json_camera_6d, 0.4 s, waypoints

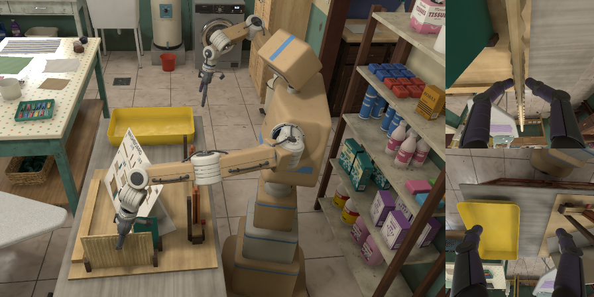R -104 -258 1774, -24 79 57, 13 60 -79, 126, tips 0 -74 146, 0 74 147. L -360 323 1228, -36 76 54, 12 61 -78, 18, tips 0 18 146, 0 -17 146. Base. Camera 1173, 4 -79 -61
{"right": {"position": [-0.104, -0.258, 1.774], "rotation": [0.963, 0.117, 0.244, 0.126, 0.603, -0.788], "gripper": 0.126, "thumb": [0.000, -0.074, 0.146], "index": [0.000, 0.074, 0.147]}, "left": {"position": [-0.360, 0.323, 1.228], "rotation": [0.927, 0.214, 0.308, 0.120, 0.609, -0.784], "gripper": 0.018, "thumb": [0.000, 0.018, 0.146], "index": [0.000, -0.017, 0.146]}, "base": [0.000, 0.000, 0.000]}

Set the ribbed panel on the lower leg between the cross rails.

{"right": {"position": [-0.105, -0.258, 1.774], "rotation": [0.963, 0.118, 0.244, 0.126, 0.603, -0.788], "gripper": 0.126, "thumb": [0.000, -0.074, 0.146], "index": [0.000, 0.074, 0.147]}, "left": {"position": [-0.360, 0.323, 1.228], "rotation": [0.927, 0.214, 0.307, 0.119, 0.609, -0.784], "gripper": 0.000, "thumb": [0.000, 0.010, 0.145], "index": [0.000, -0.007, 0.145]}, "base": [0.000, 0.000, 0.000]}
